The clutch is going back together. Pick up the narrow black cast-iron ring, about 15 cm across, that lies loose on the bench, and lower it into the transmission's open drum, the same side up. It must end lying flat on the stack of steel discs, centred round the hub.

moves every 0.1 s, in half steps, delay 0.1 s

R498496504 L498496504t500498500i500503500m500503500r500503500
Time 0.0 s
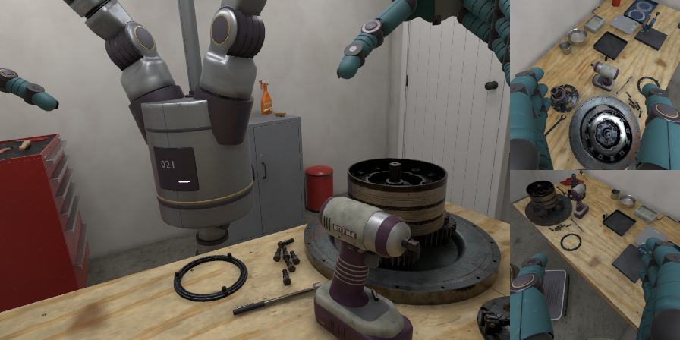C517 R384507393573559467461497408201t500381732i537616735m500616735r463616735e339383505 L568505388463567436413500550202t500620732i537383734m500383734r463383734e537368494

Lt500506496i500502500m500504501r500502500
Lt500485506i500502500m500516505r500502500
R500498503 Lt500476509i500503500m500516505r500503500
Lt500476509m500516505
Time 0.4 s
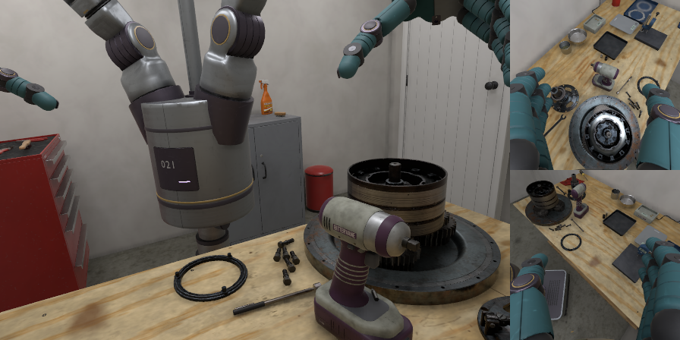C517 R384507393573559467461497408201t500381732i537616735m500616735r463616735e339383505 L568505388463567436413500550185t500610735i537387735m500396738r463387735e537368494

L500496503t500473507m500517504
Lt500472505m500517503
Lt500471504m500517503
Lt500470502m500517502
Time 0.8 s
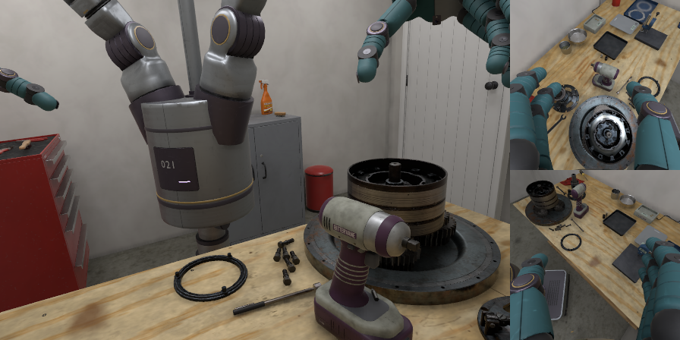C517 R384507393573559467461497408201t500381732i537616735m500616735r463616735e339383505 L568505388463567436413500550133t500578743i537389735m500416743r463389735e537368494

Lt500469499m500517501
Lt500468497m500513500
Lt500468495m500510500
Lt500469493m500508499
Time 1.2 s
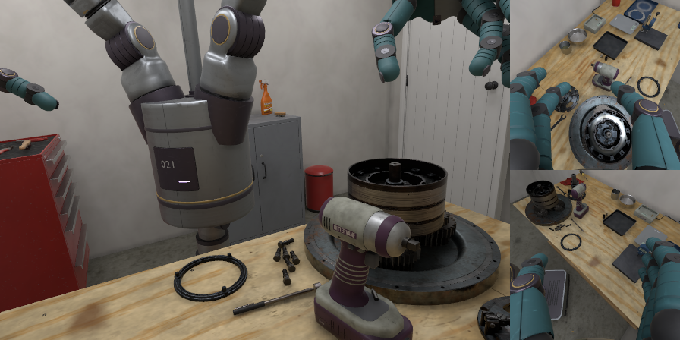C517 R384507393573559467461497408201t500381732i537616735m500616735r463616735e339383505 L568505388463567436413500550079t500541742i537389735m500434744r463389735e537368494

Lt500470491m500506499
Lt500471489m500505499
Lt500472487m500505499
L498492507t500473485m500505498
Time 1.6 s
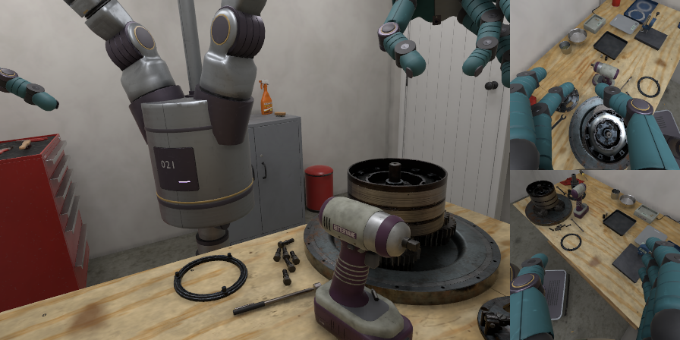C517 R384507393573559467461497408201t500381732i537616735m500616735r463616735e339383505 L568505388463567436413500550037t500506730i537389735m500441742r463389735e537368494

Lt500474483m500505498
Lt500476482m500504498
Lt500481483m500505498
Lt500486484m500505498
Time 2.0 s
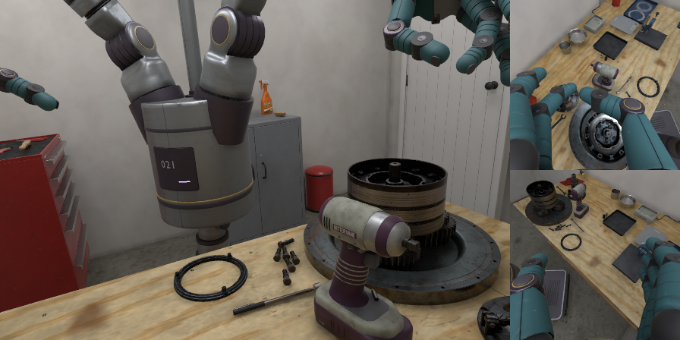C517 R384507393573559467461497408201t500381732i537616735m500616735r463616735e339383505 L568504388463567436413500550001t500477710i537389735m500448740r463389735e537368495

L497496502t500490486m500505498
L478500487502498499500t500494490m500505498
L451504467506496498500t500497494m500505498
L421510454510494497500t500499497m500505498
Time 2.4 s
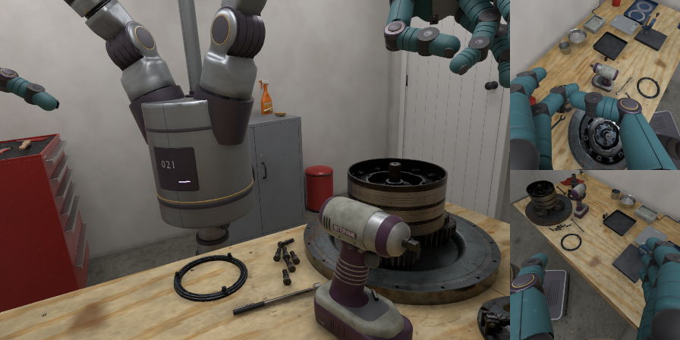C517 R384507393573560467461497408201t500381732i537616735m500616735r463616735e339383505 L564505385464569437413499549000t500468696i537389735m500454737r463389735e536368495

L404512451512494496500t500499497m500505498
L396514460512492496500t500499494
L394512471515492497500m500502499
L391514484515492497500t500499496
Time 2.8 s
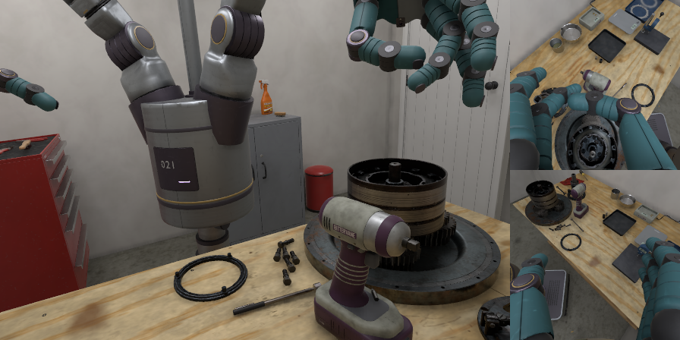C517 R384507393573559467461497408201t500381732i537616735m500616735r463616735e339383505 L543510375468575443410495544000t500466689i537389735m500458735r463389735e532366496

L390514492515492497500t500499495
L393516500515492497500
L401514504516492498500t500500496
L410516509516492498500t500500496
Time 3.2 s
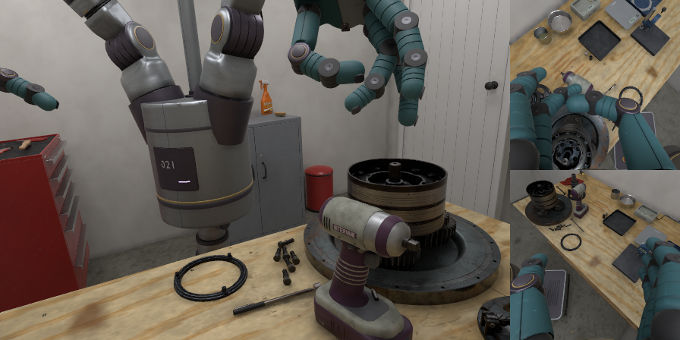C517 R384507393573559467461497408201t500381732i537616735m500616735r463616735e339383505 L521514374474583450407492536000t500466684i537389735m500459735r463389735e529364497

L418516513514494499500
L425516516513494498500t500500498
L429516518513494498500t500500499
L429518518514494499500t500500499
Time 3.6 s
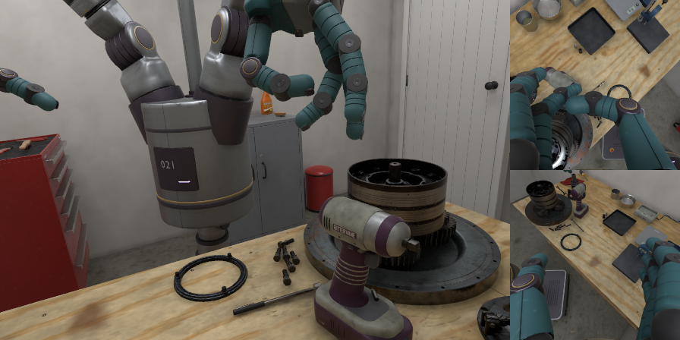C517 R384507393573559467461497408201t500381732i537616735m500616735r463616735e339383505 L505519377478588458405491530000t500466681i537389735m500459735r463389735e528364495

L430520519513494500500
L431520521514492499500
L429524525514492499500
L427528526516492498500
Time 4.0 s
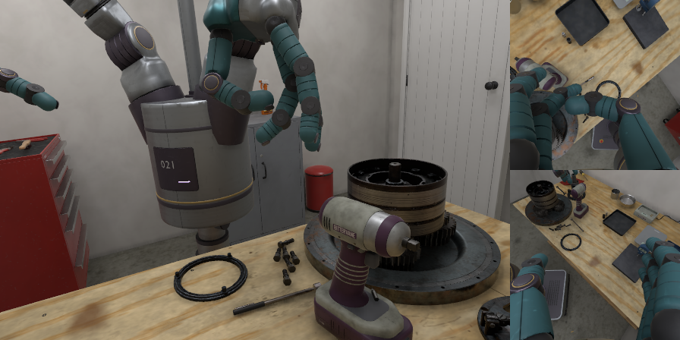C517 R384507393573560467461497408201t500381732i537616735m500616735r463616735e339383505 L491524381482592467403489523000t500465681i537389735m500459735r463389735e529366489

L421538531517492500500
L415546536519490499500
L413554540519490499500
L415558540519490499500
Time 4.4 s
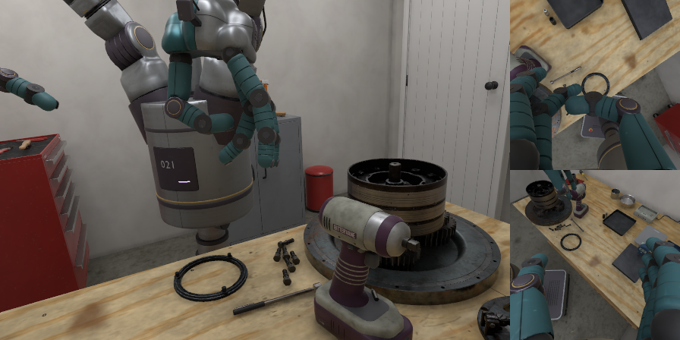C517 R384507393573560467461497408201t500381732i537616735m500616735r463616735e339383505 L474534388486597478402489515000t500465681i537389735m500459735r463389735e528370474

L423566540520490500500
L430572539519492499500e477546398
L437578536517492500500
L445584533514492499500
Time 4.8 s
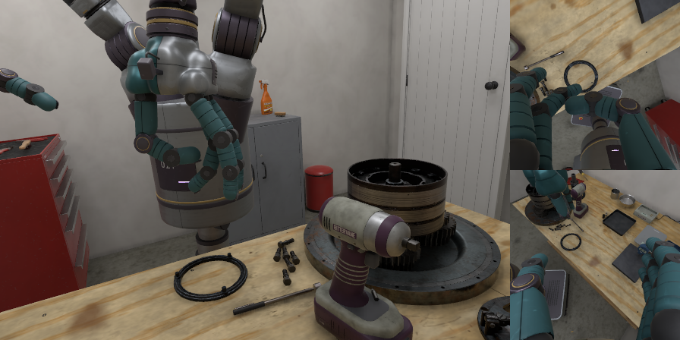C517 R384507393573560467461497408201t500381732i537616735m500616735r463616735e339383505 L458550396489599491401489506000t500465681i537389735m500459735r463389735e522379454

L456588528513494500500
L465590521510494500500
L478584514506496501500
L490572510503498500500e469548441
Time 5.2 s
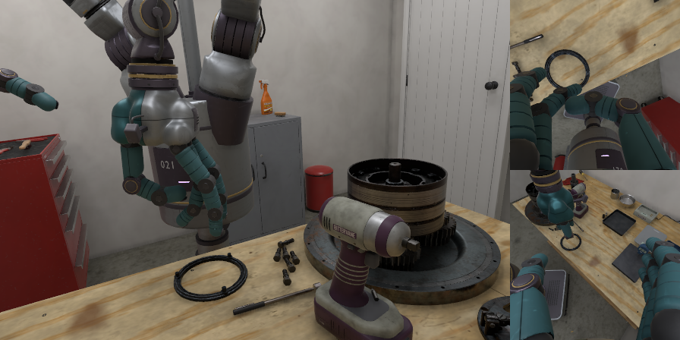C517 R384507393573560467461497408201t500381732i537616735m500616735r463616735e339382505 L451570400490599500401490501000t500465681i537389735m500459735r463389735e512391435

L496552505
L501534504498498501500
L500516503
L501502502
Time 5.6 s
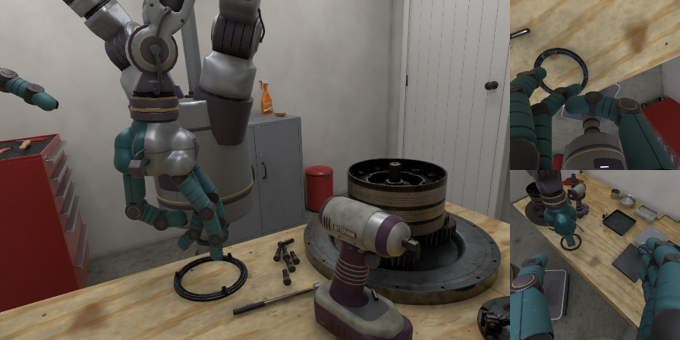C517 R384507393573559467461497408201t500381732i537616735m500616735r463616735e339383505 L450579401489599500401489500000t500465681i537389735m500459735r463389735e509396429

hold
hold
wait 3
L503498500
hold
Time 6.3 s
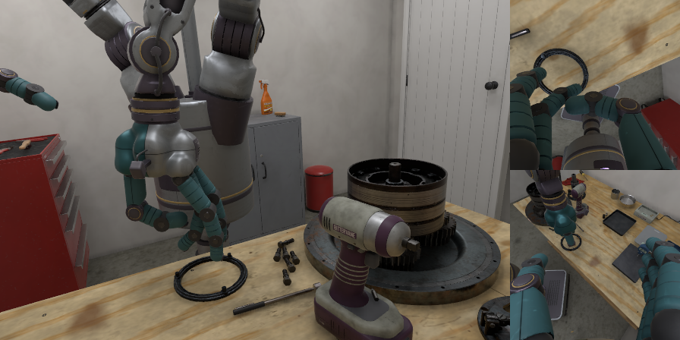C517 R384507393573559467461497408201t500381732i537616735m500616735r463616735e339383505 L450579401489599500401489500000t500465681i537389735m500459735r463389735e508396429

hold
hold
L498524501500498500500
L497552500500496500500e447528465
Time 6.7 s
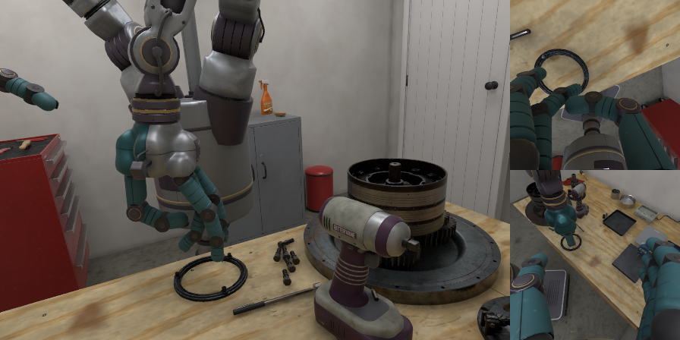C517 R384507393573559467461497408201t500381732i537616735m500616735r463616735e339383505 L450580400489599500401489500000t500465681i537389735m500459735r463389735e507397428

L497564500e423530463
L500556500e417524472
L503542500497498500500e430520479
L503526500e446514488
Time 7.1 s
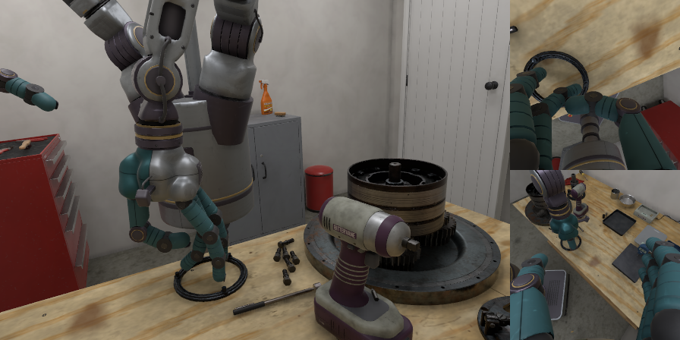C517 R384507393573559467461497408201t500381732i537616735m500616735r463616735e339383505 L450593400489599501401489498000t500465681i537389735m500459735r463389735e494403422

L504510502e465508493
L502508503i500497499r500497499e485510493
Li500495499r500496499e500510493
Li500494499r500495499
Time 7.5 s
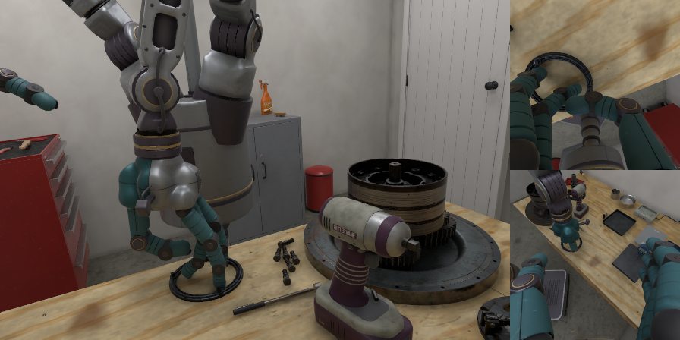C517 R383507393573559467461497408201t500381732i537616735m500616735r463616735e339383505 L450595400492600500400492498000t500465681i537390735m500459735r463389735e489403422

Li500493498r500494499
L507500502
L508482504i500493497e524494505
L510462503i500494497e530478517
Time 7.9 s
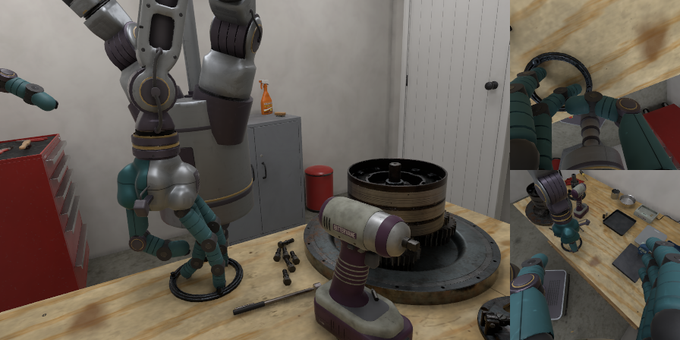C517 R383507393574559467461497408201t500381732i537616735m500616735r463616735e339383505 L449594400491600500400491497000t500465681i537388735m500459735r463388735e489402422

L508448504i500495497r500496498e538470524
L502446503i500501500r500500499e539474523
L500456503i500504502r500503501
L500468503i500505502r500504501
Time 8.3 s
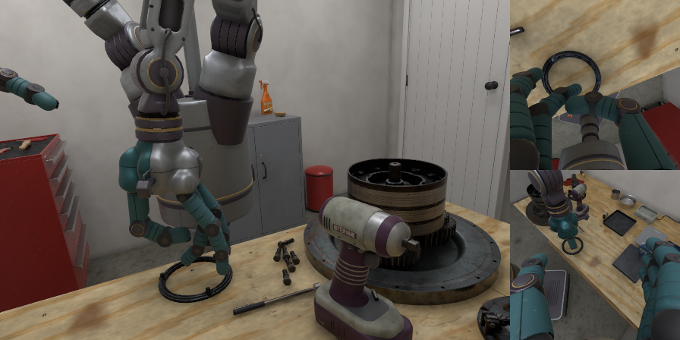C517 R384507393574559467461497408201t500381732i537616735m500616735r463616735e339383505 L450585400489599499401489497000t500465681i537384733m500459735r463385734e496395428

L500482503
hold
hold
hold
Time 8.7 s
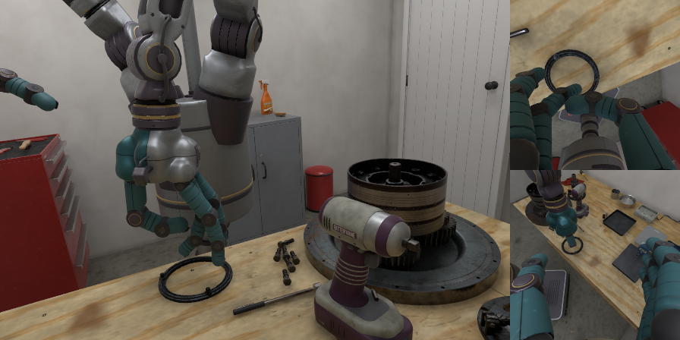C517 R384507393573559467461497408201t500381732i537616735m500616735r463616735e339383505 L450582400489599499401489497000t500465681i537388734m500459735r463388735e497394429

hold
L478512501
L458530501
L458548501500498500500e423536467
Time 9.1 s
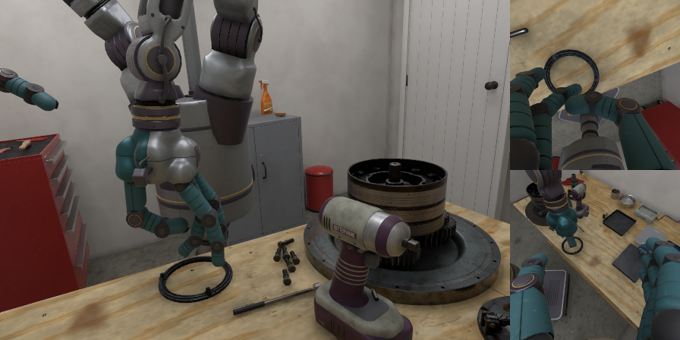C517 R384507393573559467461497408201t500381732i537616735m500616735r463616735e339382505 L447584400489599500401489498000t500465681i537388734m500459735r463388735e493396427

L476552501e427536472
L491542502e448532476
L500528503
L501512502
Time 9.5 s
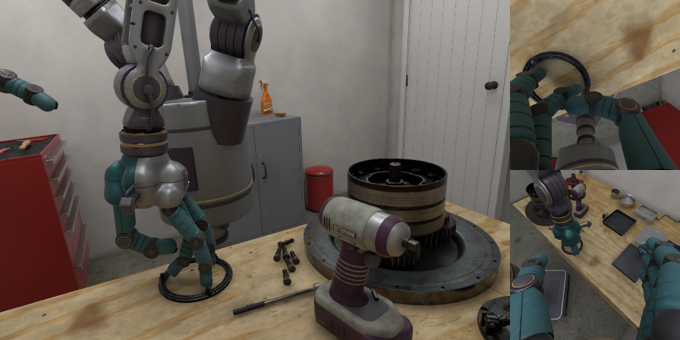C517 R383507393573559467461497408201t500381732i537616735m500616735r463616735e339382505 L443594400489599500401489497000t500465681i537388734m500459735r463388734e482402422

Li500501501
Lr500500501
Li500502501
Li500493498r500492498
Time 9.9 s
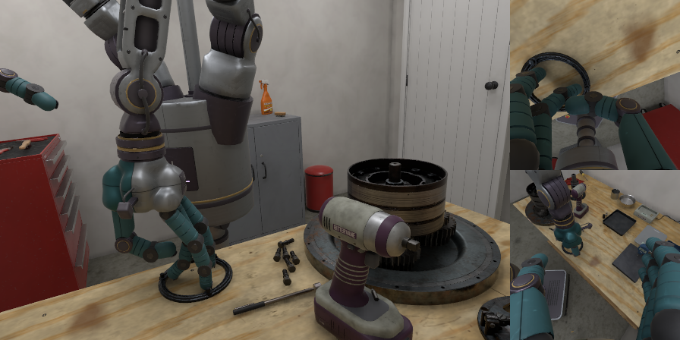C517 R383507393573559467461497408201t500381732i537616735m500616735r463616735e339382505 L442595399492600500400492496000t500465681i537387735m500459735r463388735e479402422

Li500484494r500484494
hold
Li500484493r500484493
Li500485492r500485492
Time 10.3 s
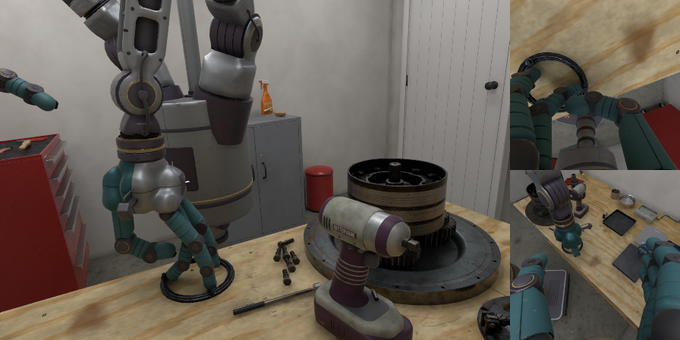C517 R383507393573559467461497408201t500381732i537616735m500616735r463616735e339382505 L442595399491600500401491497000t500465681i537375730m500458735r463375730e480402422

Li500485492m500502499r500485492
Li500485492m500505499r500485492
Li500485492m500510498r500485492
Li500485491m500514497r500485491
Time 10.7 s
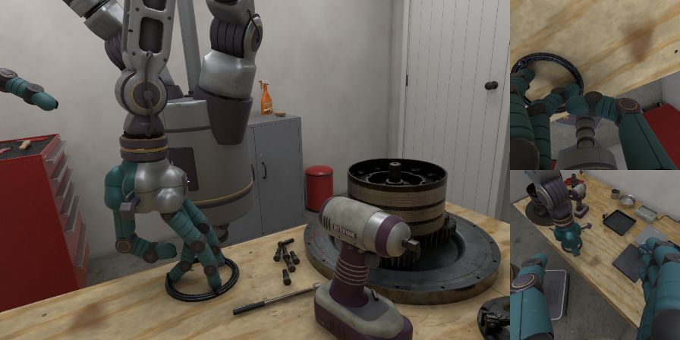C517 R384507393573559467461497408201t500381732i537616735m500616735r463616735e339382505 L442595399489599499401489497000t500465681i537368727m500453735r463368727e481402422

Li500485491r500485491
hold
hold
L502498503
L502494503
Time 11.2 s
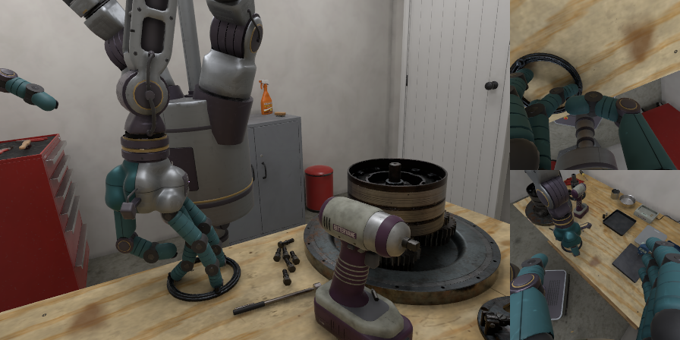C517 R384507393573559467461497408201t500381732i537616735m500616735r463616735e339382505 L442595399489599499401489497000t500465681i537367726m500451735r463366726e482402422

L502490503
L501484502
L501476502
L501468502
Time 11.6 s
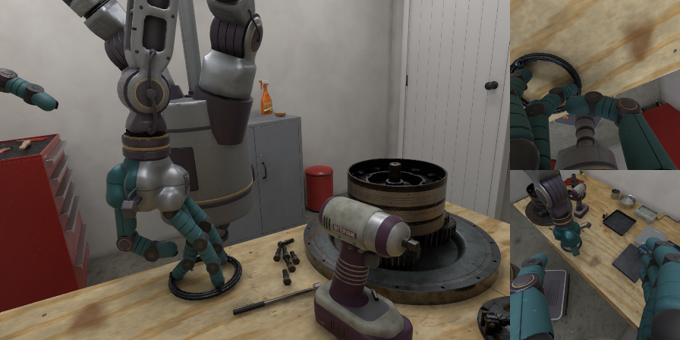C517 R384507393574559467461497408201t500381732i537616735m500616735r463616735e339382505 L443594400488599499401488497000t500465681i537365725m500449735r463364725e484401423

L501460502
L501448502
L501434502
L500424503e545464534
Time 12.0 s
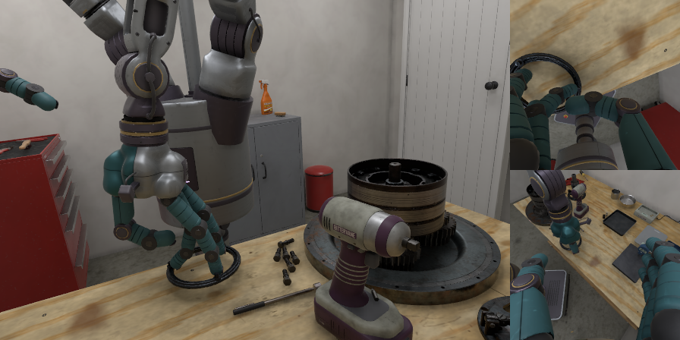C517 R384507393574559467461497408201t500381732i537616735m500616735r463616735e339383505 L443585400488599499401488497000t500465681i537365725m500449735r463364725e490394429

L501414502e550462540
L501406502e549460546
L501404502e547462547
L500410503e540468545
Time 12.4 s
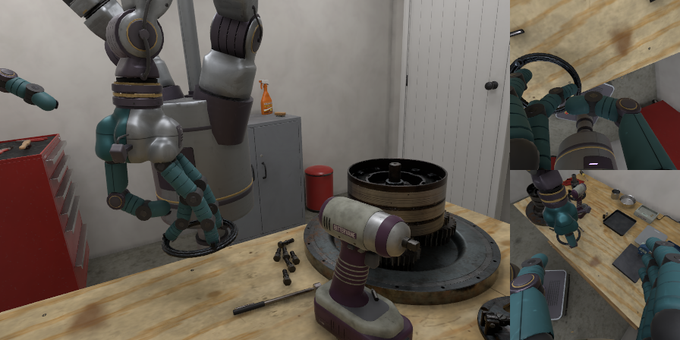C517 R384507393574559467461497408201t500381732i537616735m500616735r463616735e339382505 L443567400488599499401488496000t500465681i537365725m500449735r463364725e500384440

L501426502e529478536
L501442502e519486526
L500466503e509496508
Le499504496
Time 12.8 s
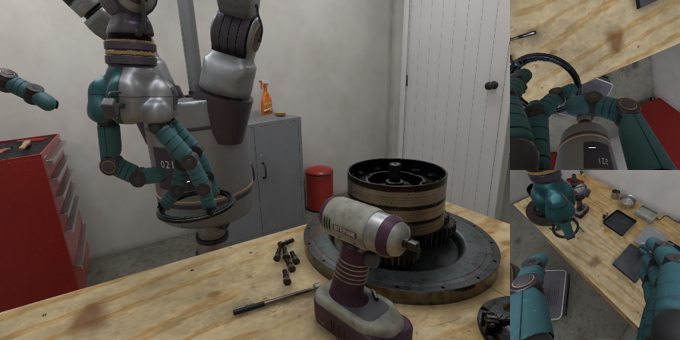C517 R384507393574559467461497408201t500381732i537616735m500616735r463616735e339383505 L443553400488599499401488496000t500465681i537365725m500449735r463364725e506379448

hold
hold
L516462501500496497500
L533430501499492496500
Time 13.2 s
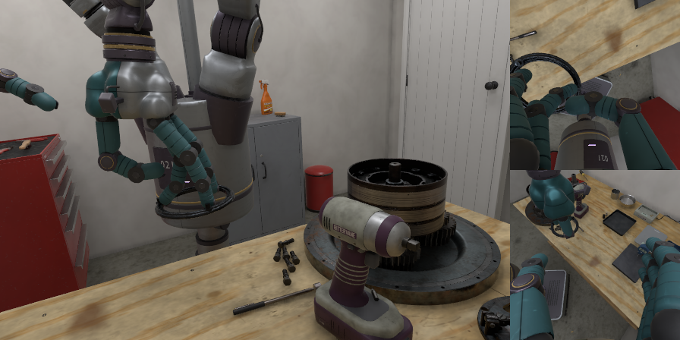C517 R384507393573559467461497408201t500381732i537616735m500616735r463616735e339383505 L443553400488599500401488496000t500465681i537365725m500449735r463364725e507378449

L554412500499488498500
L570420503499486498500
L584434500502484499500
L593446498502484499500
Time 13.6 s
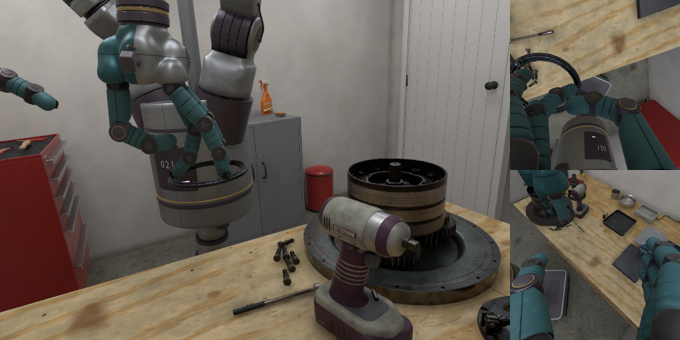C517 R384507393574559467461497408201t500381732i537616735m500616735r463616735e339383505 L454537400488599497402487487000t500465681i537365725m500449735r463364725e517370466

L602458500502482499500
L603464501502482499500
L604472503500480497500
L604478503500480497500
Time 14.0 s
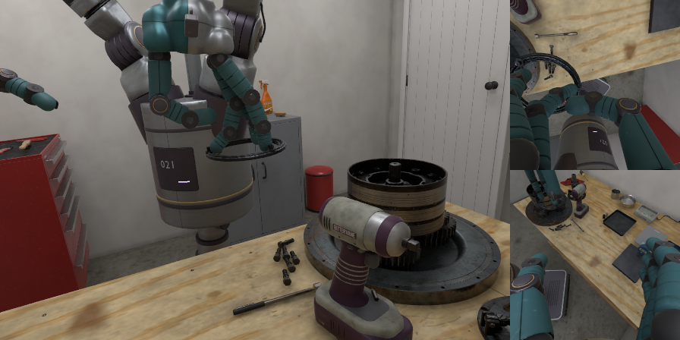C517 R384507393574559467461497408201t500381732i537616735m500616735r463616735e339383505 L475529399486599496404485474000t500465681i537365725m500449735r463364725e524367480

L607484503500480497500
L608488502500480497500
L610492504502480496500
L610496504502480496500
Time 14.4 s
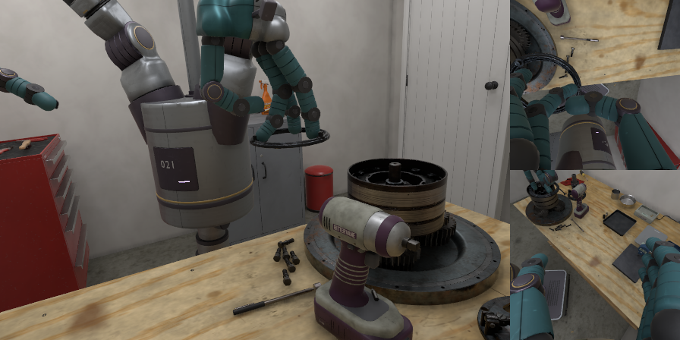C517 R384507393574559467461497408201t500381732i537616735m500616735r463616735e339383505 L497526400485599493410483461000t500465681i537365725m500449735r463364725e528366489

L608500505502482496500
L606502506502482496500
L605504507501482494500
L603510508501484494500
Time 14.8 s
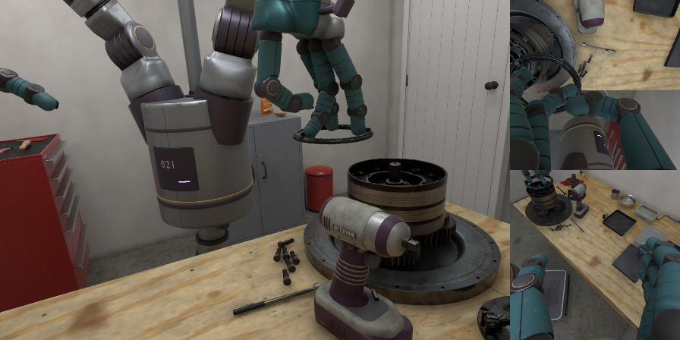C517 R384507393573559467461497408201t500381732i537616735m500616735r463616735e339383505 L520527400485598491416482449000t500465681i537365725m500449735r463364725e530366491

L599514509499486496500
L593518508500486497500
L579522509502490496500
L563524508502494493500
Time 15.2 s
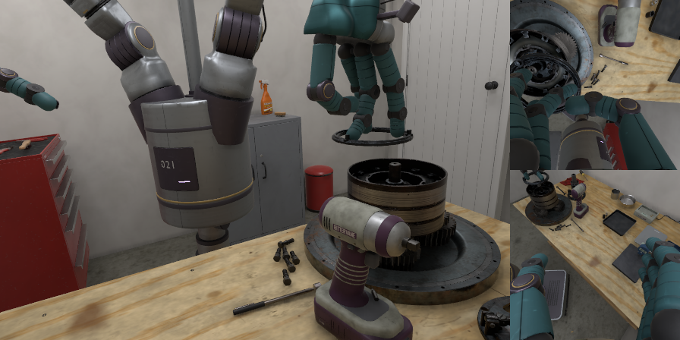C517 R384507393573559467461497408201t500381732i537616735m500616735r463616735e339383505 L540532402485598489422481441000t500465681i537365725m500449735r463364725e533368488

L543522508
L529518509501498494500
L513508508
hold
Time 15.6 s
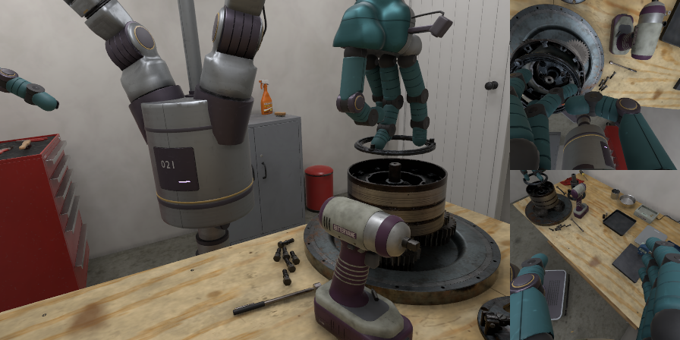C517 R384507393573559467461497408201t500381732i537616735m500616735r463616735e339383505 L549537403486598489423482439000t500465681i537365725m500449735r463364725e534369484

L500494503
hold
L500496503
L501508502
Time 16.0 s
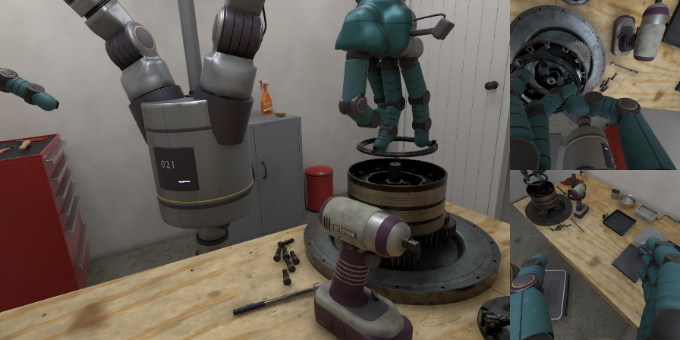C517 R384507393573559467461497408201t500381732i537616735m500616735r463616735e339383505 L550537403487598489423483439000t500465681i537365725m500449735r463364725e534369484

L502524503503500498500
L502536503
L503540500
L501538502
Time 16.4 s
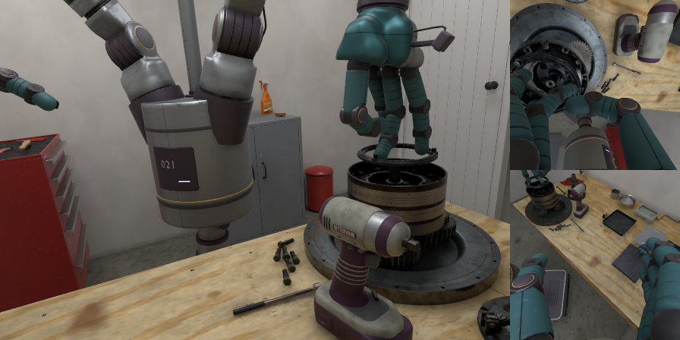C517 R384507393573559467461497408201t500381732i537616735m500616735r463616735e339383505 L550544403487599490422483439000t500465681i537365725m500449735r463364725e536372478

L500534503e514518472
L499526506e513516478
L499520506e507512480
L498514504e501510482
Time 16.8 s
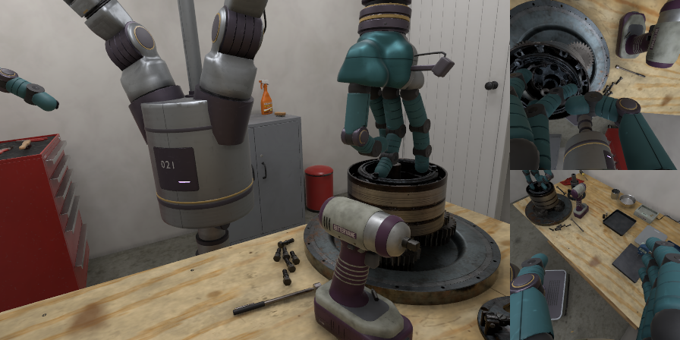C517 R384507393573559467461497408201t500381732i537616735m500616735r463616735e339383505 L550552403487599490422483439000t500465681i537365725m500449735r463364725e539375473

L498510504e501508484
Le499504488
hold
hold
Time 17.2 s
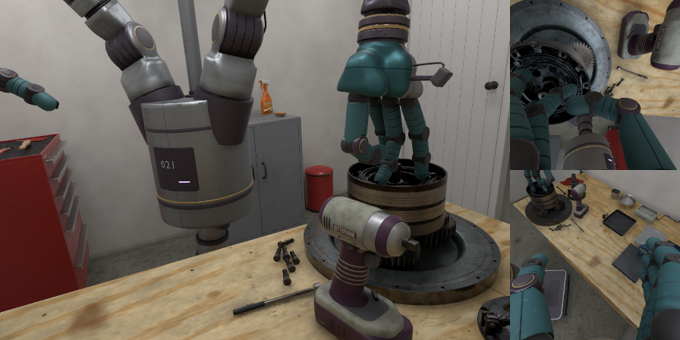C517 R384507393573559467461497408201t500381732i537616735m500616735r463616735e339383505 L550554403487599490422483439000t500465681i537365725m500449735r463364725e539376472

hold
hold
hold
L499494506
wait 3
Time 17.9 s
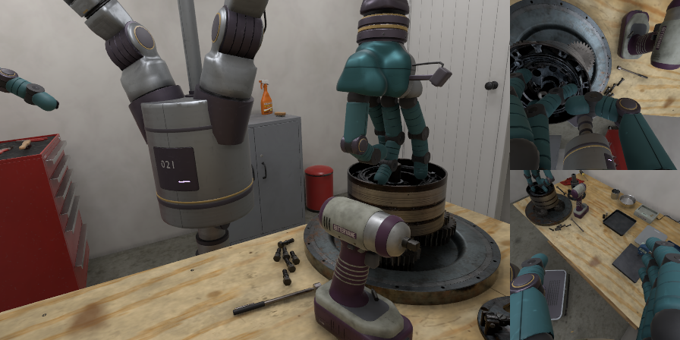C517 R384507393573559467461497408201t500381732i537616735m500616735r463616735e339383505 L550554403487599490422483439000t500465681i537365725m500449735r463364725e539376472

Li500505504m500491500r500505504
Lm500488500
Li500505504m500487500
Lm500486500r500505504
L501500504498500501500i500498499r500499500
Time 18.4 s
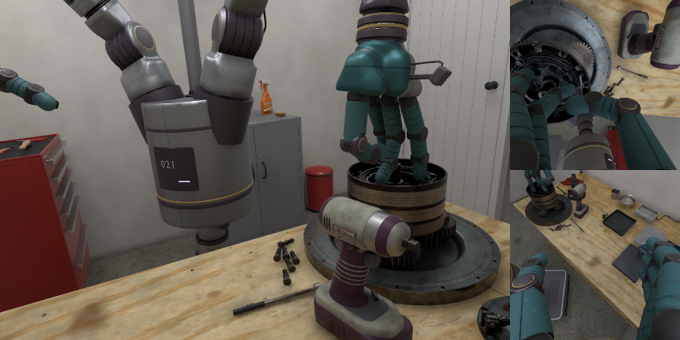C517 R384507393573559467461497408201t500381732i537616735m500616735r463616735e339383505 L550554403487599490422484439000t500465681i537369728m500443735r463368728e538376472

Li500496498m500490500r500497498
Lm500493501
Lm500496501r500497498
Lm500498501
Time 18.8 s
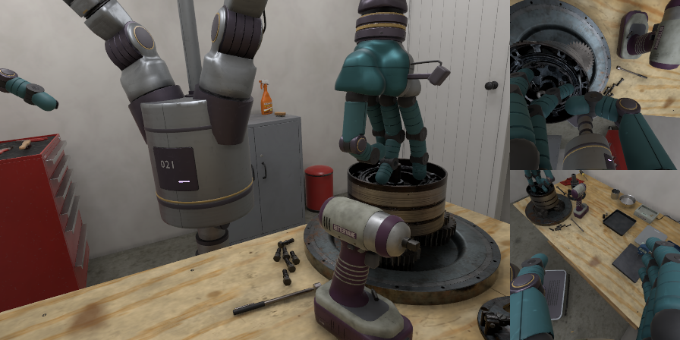C517 R384507393573559467461497408201t500381732i537616735m500616735r463616735e339383505 L550554402488599490422484439000t500465681i537366727m500441736r463366727e538376472

Lm500500501
Lm500501501
Lm500501500
Lm500500499
